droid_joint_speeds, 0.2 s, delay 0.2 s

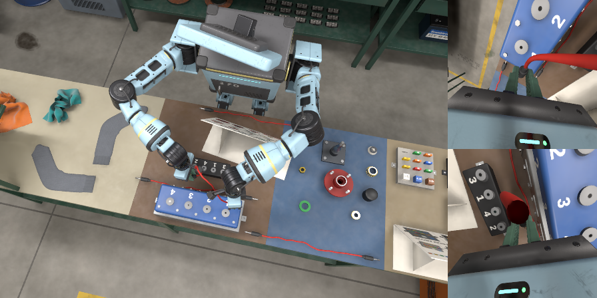R joints 117 36 -104 98 97 -66 -28, 521 -126 122, 9 23 -97, 100 -5 8, 16. L joints 131 9 -120 68 109 -72 -22, 613 77 187, 20 7 -98, -95 -25 -21, 16. Torso joints 463. Base. Camera 848 98 1410, -35 -8 -93, -21 98 -1

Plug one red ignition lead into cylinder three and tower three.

[0.00, 0.01, 0.00, 0.00, 0.00, 0.00, 0.00, 1.00, 0.00, 0.00, 0.00, 0.00, 0.00, 0.00, 0.00, 1.00, 0.000, 0.000, -0.044, 0.00]
